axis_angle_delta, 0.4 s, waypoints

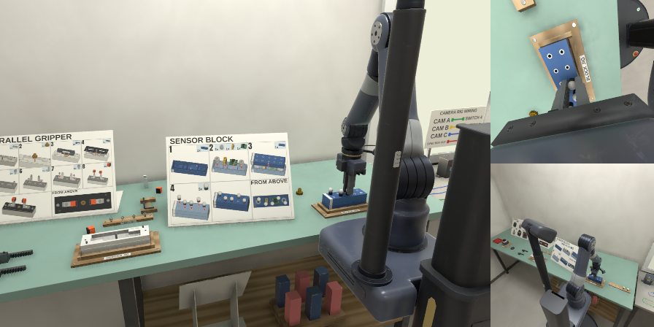R 364 -48 77, -1 0 -100, -100 -2 1, 14. Base. Camera -606 602 586, 90 -26 -35, -27 -96 -1

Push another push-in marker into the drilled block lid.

position: 0.0 0.0 -0.9; rotation: -0.24 -0.97 -0.03 0.5; gripper: 0.0
base: 0.0 0.0 0.0
